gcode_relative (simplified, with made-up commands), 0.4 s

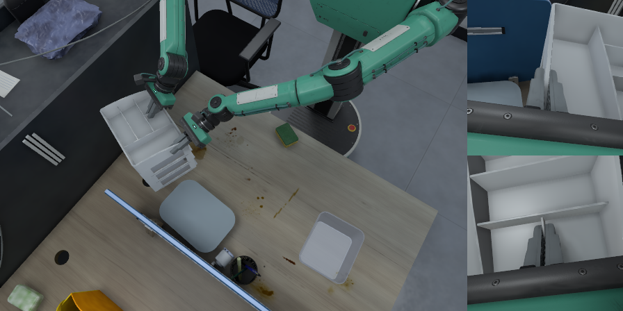R 766 -396 318, 57 -22 -79, -36 -93 0, 3. L 829 -242 326, 87 -34 -36, -36 -93 0, 4. Camera 1065 191 1311, -31 -24 -92, -57 82 -2

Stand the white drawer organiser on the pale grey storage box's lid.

T1 G91 G1 X1.9 Y3.4 Z8.8 A0.0 B0.0 C0.0 S0.0
T2 G91 G1 X1.6 Y3.6 Z8.6 A0.0 B0.0 C0.0 S0.0
